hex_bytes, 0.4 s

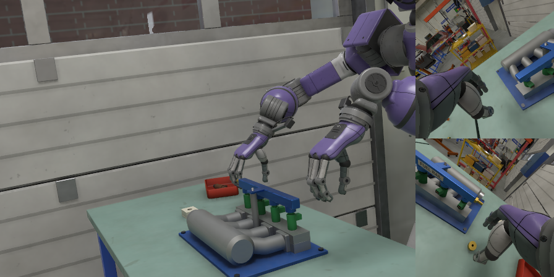R 89 345 1320, 0 100 1, -92 0 -40, 67, tips 15 6 124, 21 87 126, 4 87 125, -13 88 122. L 216 278 908, 0 100 0, 92 0 39, 37, tips 15 -21 124, 21 -73 126, 4 -73 125, -13 -73 122. Camera 437, -2 15 99, 99 12 0

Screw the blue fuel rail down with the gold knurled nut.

7FE7F3A078008008004FD8008008008008008008008008008008008007FC7FF8028008008009CC800800800800800800800800800800800800
